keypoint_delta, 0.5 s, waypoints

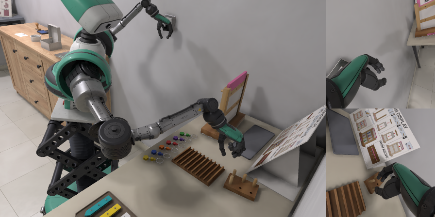R 289 611 708, 3 99 -16, 100 -4 -5, 22, tips 15 28 124, 24 65 126, 6 65 125, -10 40 66, -22 39 60. L 35 407 1512, 7 100 -1, -99 7 -9, 21, tips 15 -29 124, 24 -65 125, 7 -65 125, -10 -40 66, -22 -39 59. Base. Camera 738, 3 52 85, 100 -6 0

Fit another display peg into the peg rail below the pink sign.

R517542428492502548500504534t500500500i500501500m500501500r500500500l500500500 L499500499507501503498500502t499500500i500500500m500500500r500500500l500500500 B500500500
